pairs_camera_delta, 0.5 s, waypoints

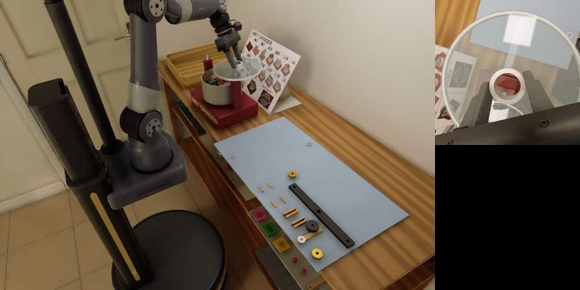R 78 -334 1198, 39 81 43, -51 58 -63, 43. Base. Camera 841, -7 -76 -65

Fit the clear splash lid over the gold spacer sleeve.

position x=-72 y=-82 z=+114 rotation rx=+0.4 ry=-1.1 rz=-0.8 grip=-10 | base forward=+0 left=+0 turn_left=+0.0
